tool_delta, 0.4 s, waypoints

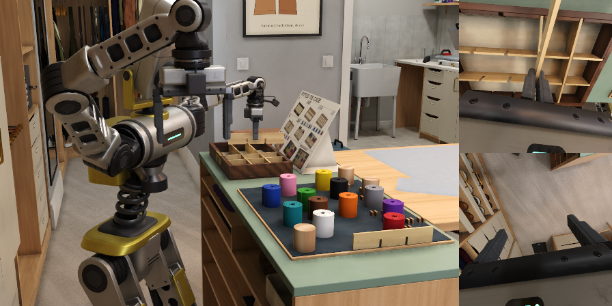R -66 212 977, 0 100 0, 97 0 23, 110. L 100 478 2159, 0 100 -1, 6 -1 -100, 4. Base. Camera 602, 0 24 97, 100 1 0

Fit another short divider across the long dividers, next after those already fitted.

R500500500 L469442521501500481496 B500500500
